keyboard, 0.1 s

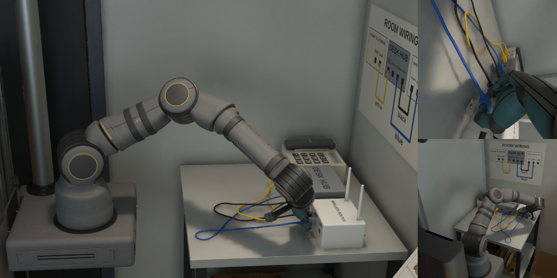R 246 737 1228, 43 90 7, -7 -4 100, 5, tips 16 27 90, 16 50 92, 5 38 52. Base. Camera 767, 1 39 92, 100 -2 0

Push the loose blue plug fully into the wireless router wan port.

> d2 x5 thumb 0 -2 2 index -1 2 1
